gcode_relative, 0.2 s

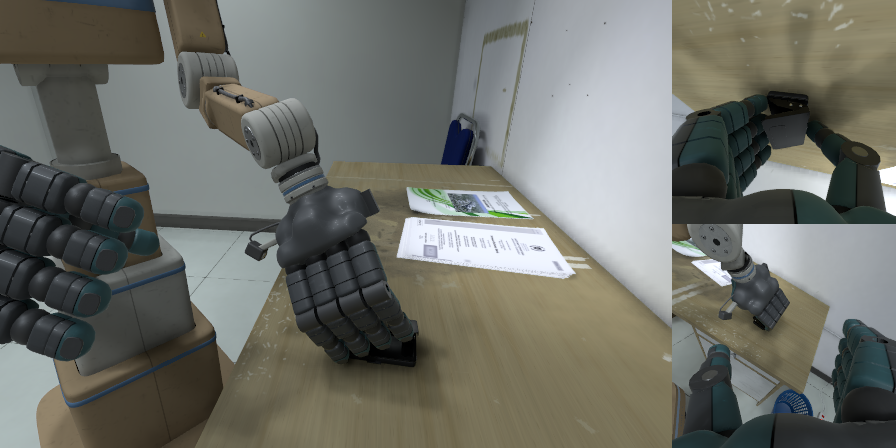R 594 -77 195, 48 76 -43, 87 -37 32, 156, tips 0 -96 181, 43 93 184, 14 93 184, -14 93 184, -43 93 184. L 678 169 43, 53 12 -84, -54 81 -23, 53, tips 0 46 180, 43 -33 184, 14 -33 184, -14 -33 184, -43 -33 184. Camera 935 -125 345, -68 62 -39, 67 74 1

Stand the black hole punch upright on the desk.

T2 G91 G1 X0.4 Y-2.6 Z0.4 A0.3 B-0.3 C1.0 S59.3
T2 M100 (thumb) 0.0 1.7 0.2
T2 M100 (index) 0.0 -8.7 0.0
T2 M100 (middle) 0.0 -15.3 0.9
T2 M100 (ring) 0.0 -7.2 0.6
T2 M100 (little) 0.0 -15.3 0.9
